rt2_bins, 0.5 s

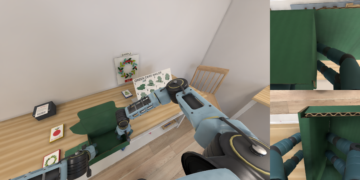R 412 -106 832, 6 0 -100, 3 100 1, 37, tips 19 -27 131, 19 26 131, -19 27 131, -19 -27 131. L 423 111 827, 53 -4 -85, 7 100 0, 0, tips 18 7 130, 19 -5 130, -19 -7 130, -19 5 130. Base. Camera 128 -39 1463, 68 -36 -64, -47 -88 0

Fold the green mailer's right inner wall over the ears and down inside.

0 129 128 124 128 128 128 173 128 128 128 128 129 127 128 128 128 128 128 128 128 128 128 128 128 128 255 128 128 128 128 128 128 128 128 128 128 128 128 128 128 128
